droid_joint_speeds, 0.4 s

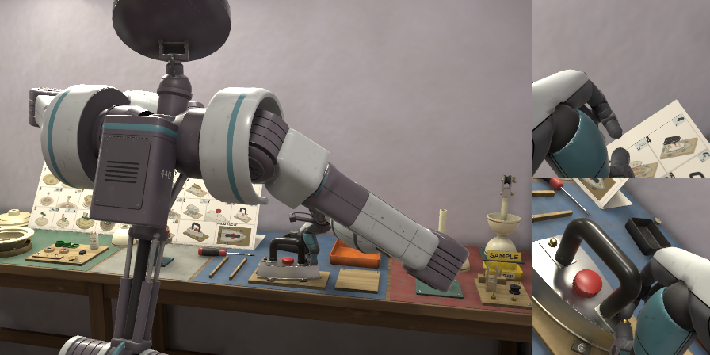R joints 54 49 -51 115 41 -64 26, 641 -157 59, 0 -2 -100, 88 48 -1, 0, tips 24 44 133, 28 70 136, 9 55 92. L joints 117 54 -101 106 37 -56 74, 849 245 343, 36 2 -93, -93 -4 -37, 5, tips 25 -40 134, 26 -77 136, 9 -54 92. Torso joints 507. Base. Camera -988 -625 677, 92 35 -20, 35 -93 0

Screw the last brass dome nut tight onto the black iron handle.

[0.00, -0.01, 0.00, 0.00, 0.00, -0.01, -0.03, 1.00, 0.010, 0.072, -0.044, 0.013, -0.057, -0.044, 0.000, 0.000, -0.011, 0.00, 0.00, 0.00, 0.00, 0.00, 0.00, 0.00, 0.96, 0.000, 0.000, 0.000, 0.000, 0.000, 0.000, 0.000, 0.000, 0.000, 0.000, 0.000, 0.000, 0.000]
